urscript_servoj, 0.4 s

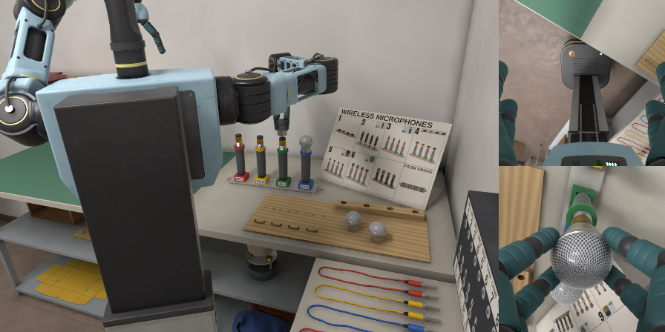R joints 92 58 -93 72 -89 89 -151, 543 -414 1036, 0 0 -100, 96 -28 0, 32, tips 19 -25 130, 19 24 130, -19 24 131, -19 -24 130. L joints 144 0 -128 51 -28 103 -51, 483 38 1338, 0 0 -100, 0 -100 0, 112, tips 19 66 131, 19 -66 131, -19 -66 131, -19 66 131. Torso joints 767. Base. Camera -713 -133 1441, 91 -11 -40, -14 -99 -6
servoj([1.6098, 1.0204, -1.6201, 1.2533, -1.5461, 1.5598, -2.6290]) # right
rq_move(182) # right
set_thumb([0.019, -0.025, 0.130]) # right
set_index([0.019, 0.024, 0.130]) # right
set_middle([-0.019, 0.024, 0.131]) # right
set_ring([-0.019, -0.024, 0.130]) # right
servoj([2.5130, -0.0043, -2.2318, 0.8871, -0.4953, 1.8014, -0.8872]) # left
rq_move(0) # left
set_thumb([0.019, 0.066, 0.131]) # left
set_index([0.019, -0.066, 0.131]) # left
set_middle([-0.019, -0.066, 0.131]) # left
set_ring([-0.019, 0.066, 0.131]) # left
set_torso([0.767])
set_base([0.000, 0.000, 0.0000])

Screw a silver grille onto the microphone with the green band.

servoj([1.5962, 1.0301, -1.6225, 1.2674, -1.5519, 1.5373, -2.6332]) # right
rq_move(216) # right
set_thumb([0.018, -0.015, 0.128]) # right
set_index([0.019, 0.009, 0.126]) # right
set_middle([-0.019, 0.009, 0.125]) # right
set_ring([-0.019, -0.009, 0.126]) # right
